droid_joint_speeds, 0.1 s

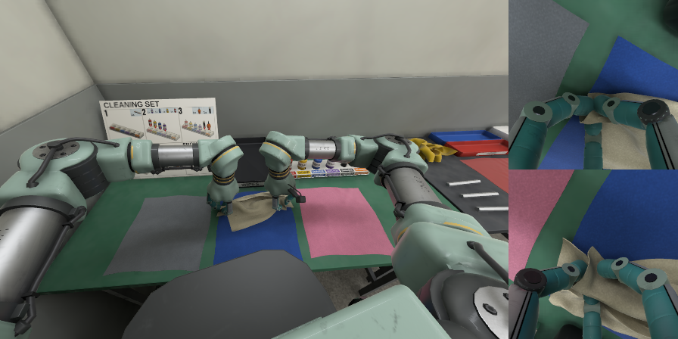R joints 79 44 -83 120 -143 126 135, 415 -219 16, -3 -14 -99, 23 96 -14, 12, tips 0 -14 147, 12 6 146, -13 6 146. L joints 92 5 -101 95 -125 105 13, 455 -21 14, 5 13 -99, 72 -69 -6, 0, tips 0 8 143, 5 -4 142, -8 -5 142. Torso joints 267. Base. Head -17 43. Camera 105 -26 507, 70 -22 -68, -30 -96 0

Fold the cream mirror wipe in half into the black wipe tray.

[0.00, -0.02, 0.00, -0.01, 0.00, 0.00, 0.01, 0.97, 0.000, 0.017, 0.000, -0.011, -0.007, -0.001, 0.017, -0.009, -0.001, 0.00, 0.00, 0.00, 0.00, 0.00, 0.00, 0.00, 0.91, 0.000, 0.000, 0.000, 0.000, 0.000, 0.000, 0.000, 0.000, 0.000, 0.000, 0.000, 0.000, 0.00, 0.00, 0.00]
